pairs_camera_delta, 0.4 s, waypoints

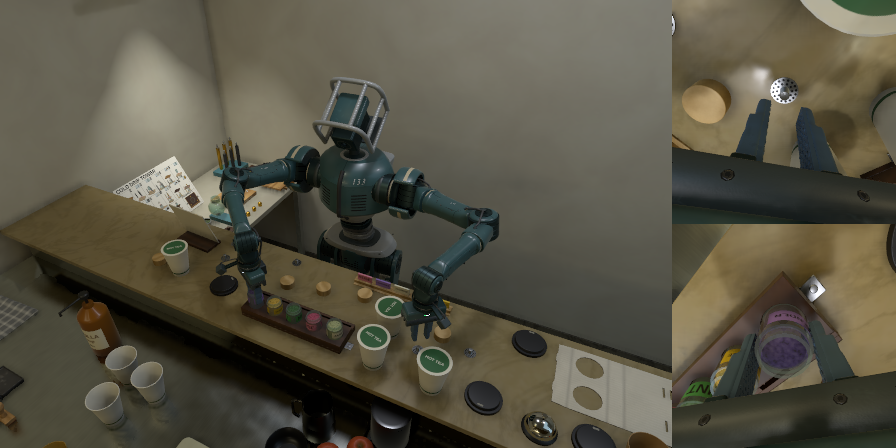R -254 222 1406, 2 81 58, -53 -49 69, 47. L 238 312 1265, 2 81 59, -98 15 -16, 26. Base. Camera 1063, -2 -81 -58

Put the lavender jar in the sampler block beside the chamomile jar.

R: position x=+0 y=+13 z=+9 grip=-9 | base forward=+0 left=+0 turn_left=+0.0
